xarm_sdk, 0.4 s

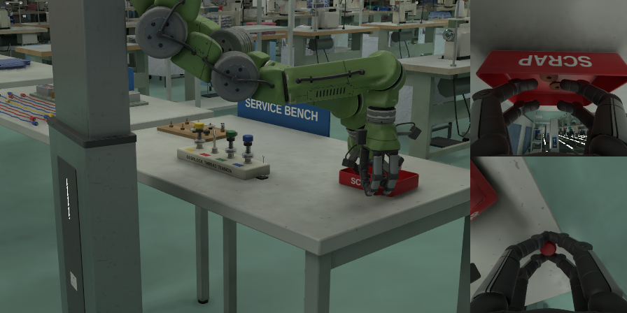R 394 -368 874, 0 0 -100, -29 -96 0, 0, tips 19 -3 146, 18 4 146, -18 2 146, -18 -4 146. L 536 -223 847, 55 12 -83, -22 98 0, 30, tips 18 23 130, 18 -23 131, -18 -21 130, -18 21 130. Base. Camera -567 -1415 1313, 49 84 -25, 86 -50 0
right.set_servo_cartesian([394.1, -368.0, 874.5, 180.0, 0.2, -17.1])
right.set_gripper_position(0)
right.move_thumb(19.2, -3.2, 146.3)
right.move_index(18.4, 4.0, 146.1)
right.move_middle(-18.4, 2.2, 145.7)
right.move_ring(-18.4, -3.9, 146.5)
left.set_servo_cartesian([535.9, -223.0, 847.5, -179.9, 34.3, -167.4])
left.set_gripper_position(203)
left.move_thumb(18.5, 23.1, 130.5)
left.move_index(18.4, -23.1, 130.7)
left.move_middle(-18.4, -21.3, 129.9)
left.move_ring(-18.4, 21.2, 129.9)
base.move(0.0, 0.0, 0.0)

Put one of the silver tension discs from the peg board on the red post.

right.set_servo_cartesian([393.8, -368.1, 874.3, 180.0, 0.1, -17.1])
right.move_thumb(18.2, 3.0, 143.3)
right.move_index(18.4, -5.1, 141.8)
right.move_middle(-18.4, -5.4, 141.9)
right.move_ring(-18.4, 5.3, 142.2)
left.set_servo_cartesian([533.1, -199.0, 888.6, -179.7, 33.2, -169.9])
left.set_gripper_position(229)
left.move_thumb(18.5, 25.0, 130.5)
left.move_index(18.4, -24.1, 130.7)
left.move_middle(-18.4, -25.5, 131.0)
left.move_ring(-18.4, 24.2, 130.9)
base.move(-0.3, 0.0, 0.0)
